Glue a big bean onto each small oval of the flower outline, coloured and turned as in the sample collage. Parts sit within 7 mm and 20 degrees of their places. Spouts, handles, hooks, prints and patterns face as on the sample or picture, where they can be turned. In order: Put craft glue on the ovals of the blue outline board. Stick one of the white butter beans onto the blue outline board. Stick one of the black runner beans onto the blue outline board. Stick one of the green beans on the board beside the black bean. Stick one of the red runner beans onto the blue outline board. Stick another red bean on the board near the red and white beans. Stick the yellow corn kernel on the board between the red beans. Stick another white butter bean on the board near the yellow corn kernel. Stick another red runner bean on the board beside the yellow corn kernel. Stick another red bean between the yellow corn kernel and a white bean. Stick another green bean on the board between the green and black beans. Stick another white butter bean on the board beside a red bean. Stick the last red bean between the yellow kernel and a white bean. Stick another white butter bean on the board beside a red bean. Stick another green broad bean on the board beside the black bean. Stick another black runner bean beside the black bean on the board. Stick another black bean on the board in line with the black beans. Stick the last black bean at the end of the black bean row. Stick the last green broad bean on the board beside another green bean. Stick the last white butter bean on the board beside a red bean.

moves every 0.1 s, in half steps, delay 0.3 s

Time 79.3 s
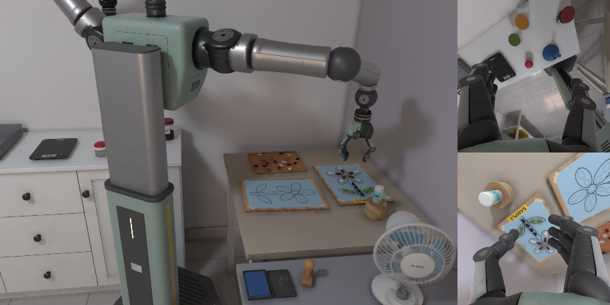C526 R620661564500600501409499542049t500465645i523533647m500533647r477533647e577562512 L369585676499600500591501458126t500576645i523426647m500426647r477426647e329499613

R539526453
R529520463
R518514475
R507508484
R501502492
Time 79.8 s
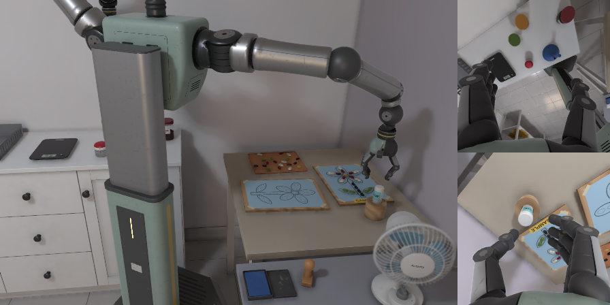C526 R635670546499600501409499542049t500465645i523533647m500533647r477533647e578562515 L370585676499600500591501458126t500576645i523426647m500426647r477426647e329499613

hold
hold
hold
hold
R497496500
hold
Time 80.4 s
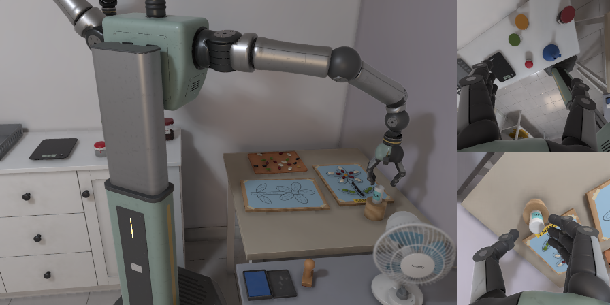C526 R638672542500600501409500542049t500465645i523533647m500533647r477533647e578563517 L369585676499600500591501458126t500576645i523426647m500426647r477426647e329499613

R496496498
hold
R497496500
hold
R498502501t500501500
R495512504t500505499i500498500m500498500r500498500
R494524505t500502500i500499500m500499500r500499500
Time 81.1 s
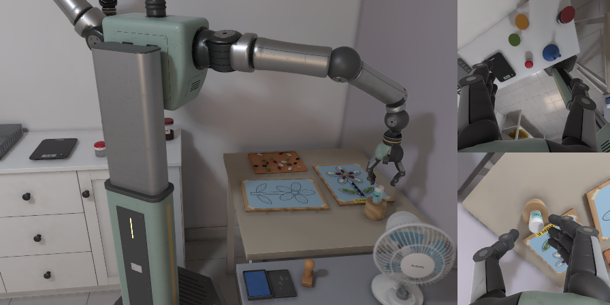C526 R638672542500600501409500542049t500465645i523533647m500533647r477533647e578563517 L369585676499600500591501458126t500576645i523426647m500426647r477426647e329499613

R494536505t500502500
R495542504t500505500i500497500m500497500r500497500
R496544501t500503500e503520523
R497536500500502500500t500505500i500495500m500495500r500495500e501526517
R497526497t500505500i500495500m500495500r500495500e501518514
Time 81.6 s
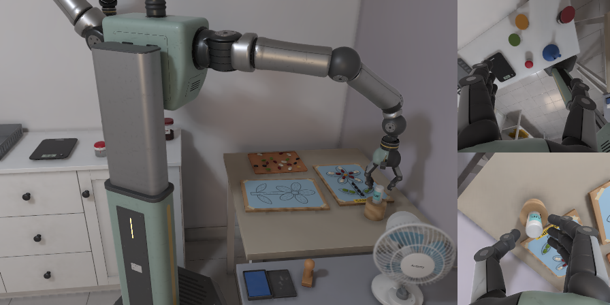C526 R638679544500600501409500542046t500468645i523532647m500532647r477532647e579563520 L369585676499600500591501458126t500576645i523426647m500426647r477426647e329499613

R497512500t500505500i500495500m500495500r500495500
R497504500t500501500i500499500m500499500r500499500
Rt500504499i500498500m500498500r500498500
Rt500507498i500497499m500497499r500497499
Rt500506498
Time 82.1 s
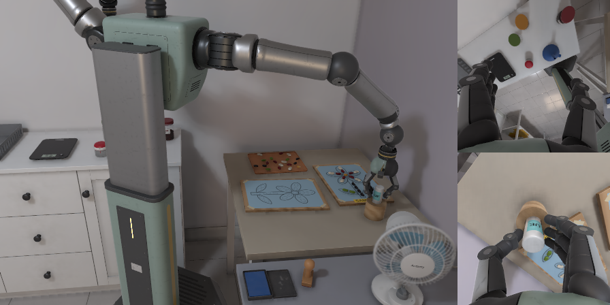C526 R638686544500600500410499543033t500474645i523525647m500525647r477525647e580568525 L370585676499600500591501458126t500576645i523426647m500426647r477426647e329499613

Rt500505499i500497499m500497499r500497499
Ri500498500m500496500r500498500
hold
Rm500495499
Rt500504500i500498500r500498500
hold
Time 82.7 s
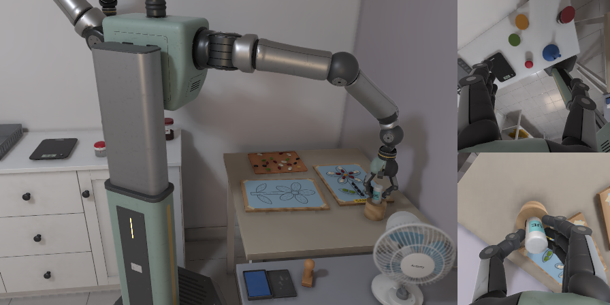C526 R638687544500600500410500543028t500478644i523522646m500524647r477522646e580568525 L369585676499600500591501458126t500576645i523426647m500426647r477426647e329499613

Rt500504499m500495499
Rt500505499i500499500m500494499r500499500
Ri500499500r500499500
hold
Ri500499500m500493499r500499500
hold
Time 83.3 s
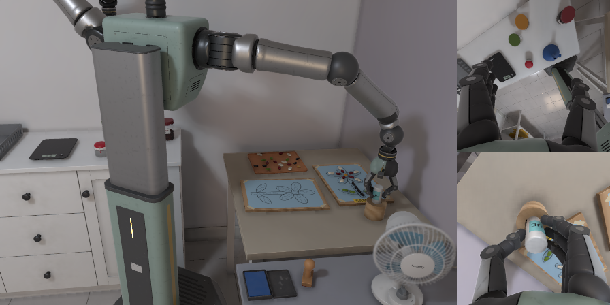C526 R638687544500600500410500543027t500479644i523520646m500524647r477520646e580568525 L369585676499600500591501458126t500576645i523426647m500426647r477426647e329499613

hold
R497488500
R499476498
R499462498
R497452500
R497446497
R496448501
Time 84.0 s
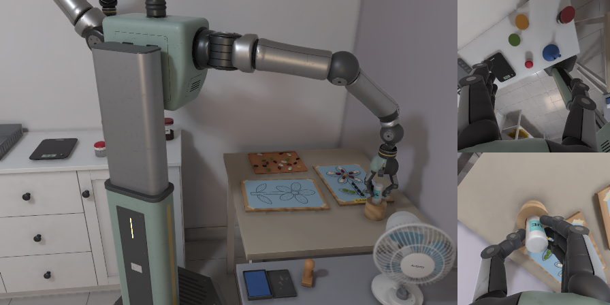C526 R638684544500600500410500543027t500479645i523519646m500524647r477519646e580567523 L370585676499600500591501458126t500576645i523426647m500426647r477426647e329499613

R491460505
R484472508
R468486518499498498500
R449500529
R432506540500500500500
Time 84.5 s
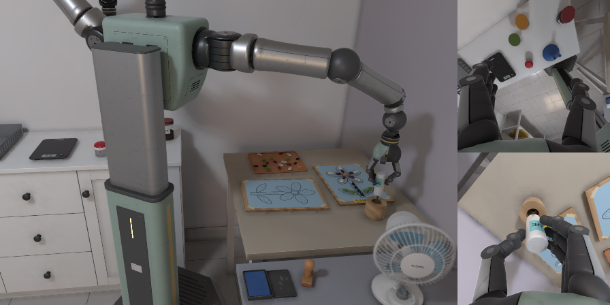C526 R637672544500600501410500543027t500479645i523519646m500524647r477519646e578564516 L369585676499600500591501458126t500576645i523426647m500426647r477426647e329499613

R419512546
R414516552
R412518554
R412520554
R414520552
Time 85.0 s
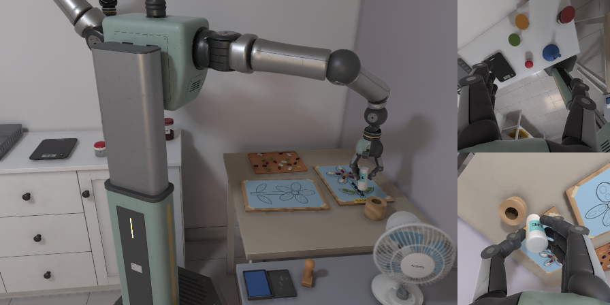C526 R622673554500600500410500543027t500479645i523519646m500524647r477519646e576563510 L369585676499600500591501458126t500576645i523426647m500426647r477426647e329499613

R411522552t500505499i500499500m500492498r500499500
R414520550
R424516546
R439514537
R458510524
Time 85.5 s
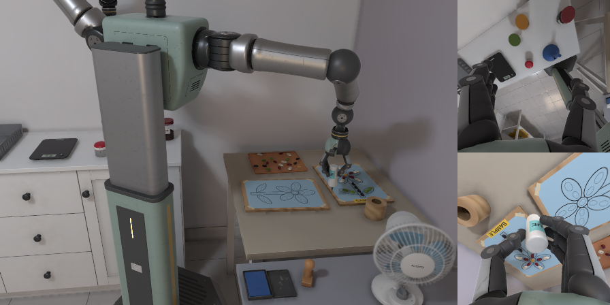C526 R599679569500600500410500543027t500479645i523518646m500524647r477518646e577564513 L369585676499600500591501458126t500576645i523426647m500426647r477426647e329499613

R473506514
R487500506
hold
hold
hold
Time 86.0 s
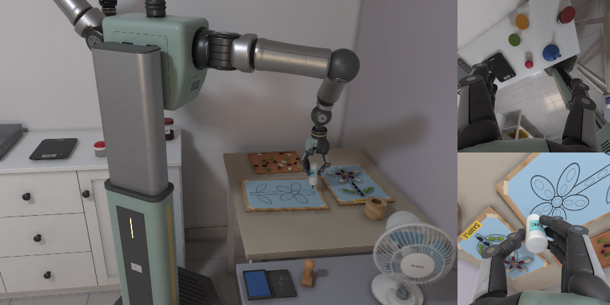C526 R584683578500600500410500543027t500479645i523518646m500524647r477518646e579565521 L369585676499600500591501458126t500576645i523426647m500426647r477426647e329499613

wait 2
R499500498
R500500497
hold
R499498498
hold
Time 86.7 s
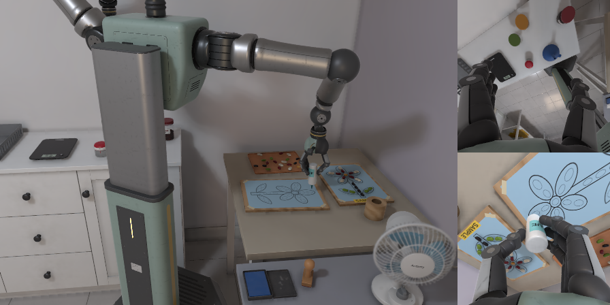C526 R584683579500600500410500543027t500479645i523518646m500524647r477518646e579565521 L369585676499600500591501458126t500576645i523426647m500426647r477426647e329499613

hold
R493506504502500499500
R487512506
R490514503
R496514501
R500510500
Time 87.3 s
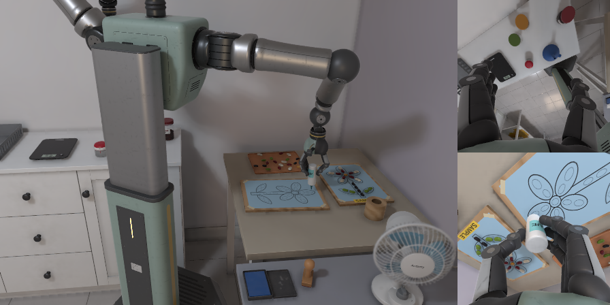C526 R583684579500600500410500543027t500479645i523518646m500524647r477518646e579565521 L369585676499600500591501458126t500576645i523426647m500426647r477426647e329499613

R499506498
R497496497
R495486497
R485484497
R475488497
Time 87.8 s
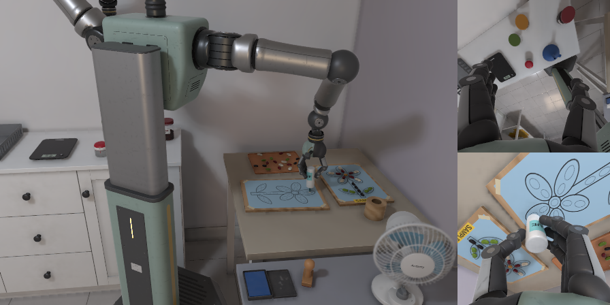C526 R583687580500600500410500543027t500479645i523518646m500524647r477518646e580566523 L369585676499600500591501458126t500576645i523426647m500426647r477426647e329499613

R467494498
R469500497
R477506498
R487510497
R494510499
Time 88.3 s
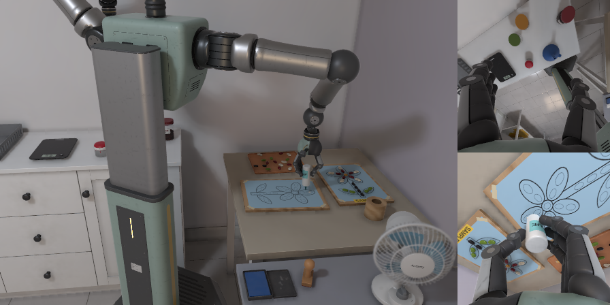C526 R577685579500600500410500543027t500479645i523518646m500524647r477518646e580566522 L369585676499600500591501458126t500576645i523426647m500426647r477426647e329499613

R499506498
R499496498
R497488503
R494484518
R491486530e507494531
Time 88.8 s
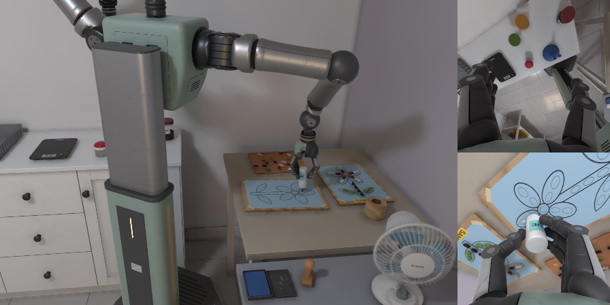C526 R575687579500600500410500543027t500479645i523518646m500524647r477518646e580567523 L369585676499600500591501458126t500576645i523426647m500426647r477426647e329499613

R488490539
R487496541
R486502540
R486504540
R490506526m500491497
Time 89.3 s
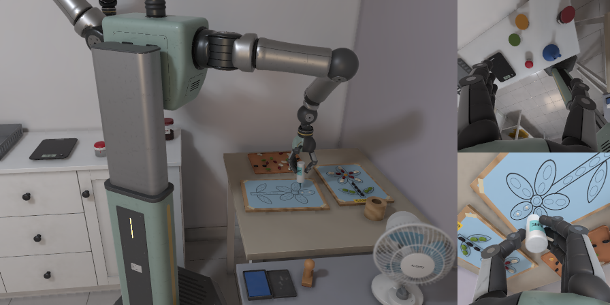C526 R573684586500600500410500543027t500479645i523518646m500524647r477518646e581566528 L369585676499600500591501458126t500576645i523426647m500426647r477426647e329499613

R495508509
R498508501
R499506498
R497498497
R498488494
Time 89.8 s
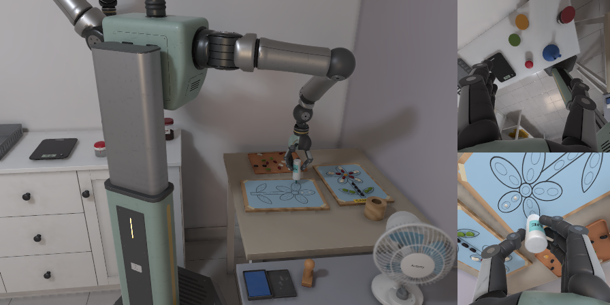C526 R571687594500600500410500543027t500479645i523518646m500524647r477518646e582567537 L369585676499600500591501458126t500576645i523426647m500426647r477426647e329499613

R496484485
R494486474
R492492468
R493500469
R495508478
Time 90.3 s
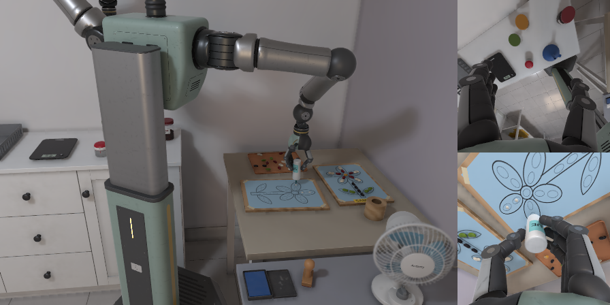C526 R570685592500600500410500543027t500479645i523518646m500524647r477518646e582567535 L369585676499600500591501458126t500576645i523426647m500426647r477426647e329499613

R498510488
R497510497
R497506500
R497496497
R499488493
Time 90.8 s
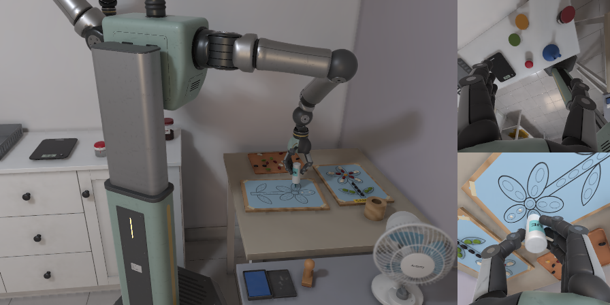C526 R569686586500600500410500543027t500479645i523518646m500524647r477518646e581567530 L369585676499600500591501458126t500576645i523426647m500426647r477426647e329499613

R497484484
R493486475
R492494468
R493502469
R495506478
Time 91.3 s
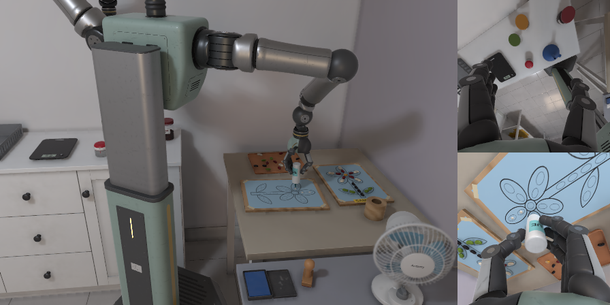C526 R569685584500600500410500543027t500479645i523518646m500524647r477518646e581567528 L369585676499600500591501458126t500576645i523426647m500426647r477426647e329499613

R497510490
R498510494
R499506498
R497496500
R494488499
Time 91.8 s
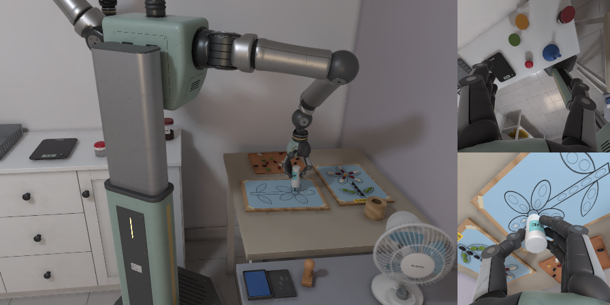C526 R567686579500600500410500543027t500479645i523518646m500524647r477518646e580566523 L369585676499600500591501458126t500576645i523426647m500426647r477426647e329499613

R487484506
R479486512
R473494517
R471502516
R479506509
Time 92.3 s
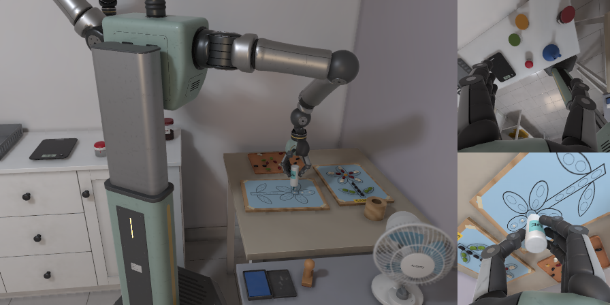C526 R565685580500600500410500543027t500479645i523518646m500524647r477518646e580566523 L369585676499600500591501458126t500576645i523426647m500426647r477426647e329499613

R490510503
R497510500
R499506498
R499496498
R496488501
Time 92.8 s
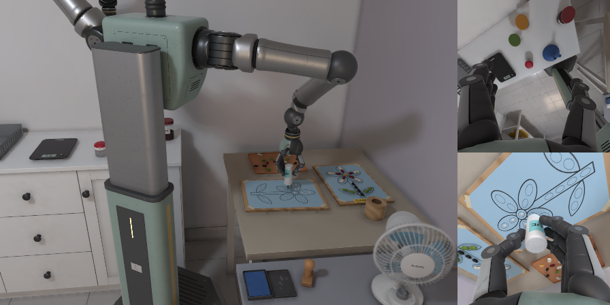C526 R561687583500600500410500543027t500479645i523518646m500524647r477518646e581568528 L369585676499600500591501458126t500576645i523426647m500426647r477426647e329499613

R487484506e502492512
R478486511
R471492518
R470500517
R479500509
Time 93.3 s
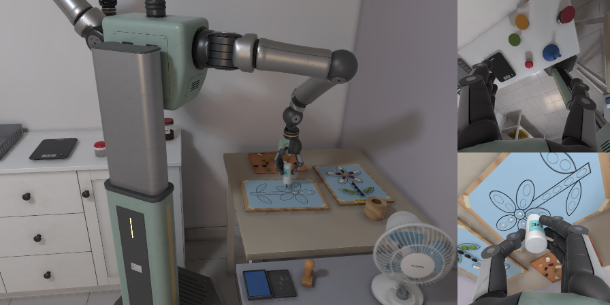C526 R559685584500600500410500543027t500479645i523518646m500524647r477518646e581567529 L369585676499600500591501458126t500576645i523426647m500426647r477426647e329499613

hold
hold
hold
hold
R500506497
